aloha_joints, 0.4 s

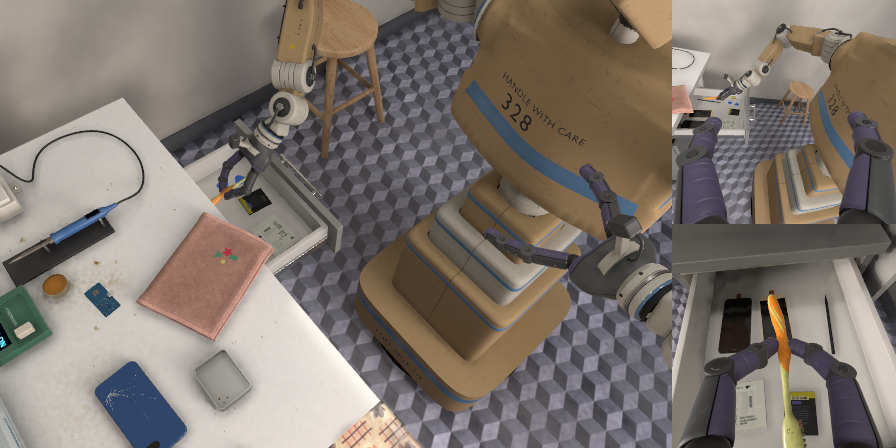R joints 79 65 -129 98 9 -33 -162, 486 -448 138, 73 -5 -68, -13 -99 -6, 6, tips 0 -12 145, 0 10 146. L joints 138 55 -128 115 8 54 -152, 318 99 569, -26 -92 -31, -94 16 30, 126, tips 0 75 146, 0 -74 147. Torso joints 339. Camera 777 186 1097, -38 -37 -85, -76 65 6
[2.401, 0.958, -2.234, 2.010, 0.136, 0.934, -2.655, 1.00, 0.000, 0.075, 0.146, 0.000, -0.074, 0.147, 1.385, 1.142, -2.244, 1.714, 0.154, -0.570, -2.823, 0.05, 0.000, -0.012, 0.145, 0.000, 0.010, 0.146, 0.339]

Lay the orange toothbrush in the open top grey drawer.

[2.401, 0.958, -2.233, 2.010, 0.136, 0.935, -2.654, 1.00, 0.000, 0.075, 0.146, 0.000, -0.074, 0.147, 1.224, 1.001, -2.237, 1.374, 0.247, -0.463, -2.745, 0.00, 0.000, -0.001, 0.140, 0.000, -0.007, 0.138, 0.338]
